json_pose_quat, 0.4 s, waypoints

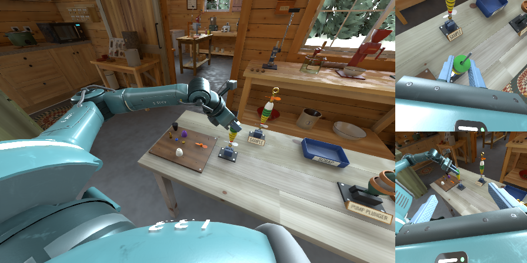R 288 -308 364, 54 79 -28, 83 -56 3, 110. L 513 97 166, 49 -48 -72, -69 -72 1, 31. Base. Head 28 41. Camera 104 40 476, 66 35 -66, 47 -88 0
{"right": {"position": [0.288, -0.308, 0.364], "rotation": [0.269, -0.702, -0.384, -0.535], "gripper": 0.110}, "left": {"position": [0.513, 0.097, 0.166], "rotation": [0.143, 0.862, -0.345, 0.343], "gripper": 0.031}, "base": [0.000, 0.000, 0.000], "head": [0.488, 0.722]}

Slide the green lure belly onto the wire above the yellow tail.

{"right": {"position": [0.288, -0.308, 0.363]}, "left": {"position": [0.512, 0.098, 0.157], "gripper": 0.000}, "head": [0.486, 0.721]}
